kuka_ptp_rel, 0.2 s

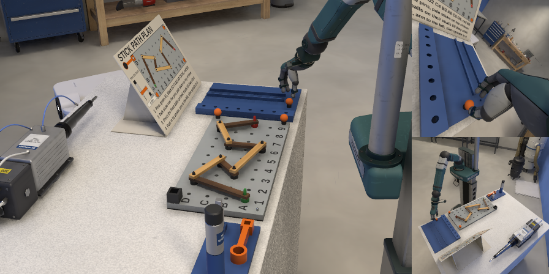R joints -25 54 86 3 0, 658 297 967, 0 0 -100, 91 42 0, 33, tips 15 23 124, 24 70 125, 7 70 125. Torso joints 768. Base. Camera -1090 468 1774, 87 6 -49, 5 -100 -4

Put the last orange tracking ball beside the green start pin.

PTP_REL {A1 0.02, A2 0.14, A3 -0.02, A4 -0.13, A5 -0.01}
GRIP(32.7)
